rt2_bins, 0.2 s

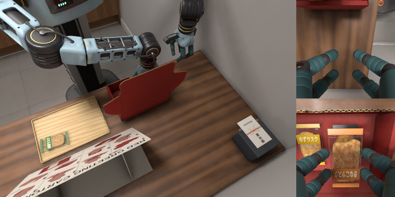R 479 67 89, 0 0 -100, 24 97 0, 46, tips 18 -31 131, 19 31 131, -19 31 131, -19 -31 130. L 492 242 158, 0 0 -100, -97 25 0, 22, tips 19 19 131, 19 -19 131, -19 -19 131, -19 19 131. Base. Camera 822 -257 774, -36 35 -87, 66 75 3

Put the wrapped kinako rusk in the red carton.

0 128 128 104 128 128 128 184 128 128 128 128 128 128 128 128 128 128 128 128 128 128 128 128 128 128 205 128 128 128 128 128 128 128 128 128 128 128 128 128 128 128
